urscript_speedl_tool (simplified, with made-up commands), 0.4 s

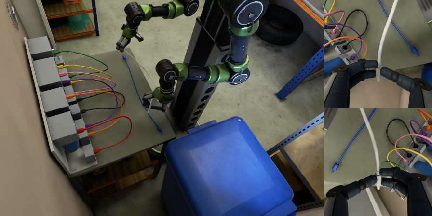R -101 910 925, -38 85 -36, -31 -48 -82, 5, tips 0 -10 126, 12 11 131, -12 12 131. L 61 911 571, -49 87 -6, 84 46 -29, 5, tips 0 13 126, 12 -9 131, -12 -10 131. Base. Camera 1084, 12 84 53, 99 -14 0

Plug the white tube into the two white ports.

right: speedl(in_tool([0.071, 0.200, -0.015, -0.39, 0.12, -0.58]), a=5)
right: rq_move(255)
right: set_thumb([0.000, 0.005, -0.005])
right: set_index([0.000, -0.006, -0.005])
right: set_middle([0.000, -0.005, -0.005])
left: speedl(in_tool([-0.028, -0.112, -0.043, 0.18, 0.12, 0.64]), a=5)
left: rq_move(255)
left: set_thumb([0.000, 0.000, 0.000])
left: set_index([0.000, 0.000, 0.000])
left: set_middle([0.000, 0.000, 0.000])
set_base([0.000, 0.000, 0.000])
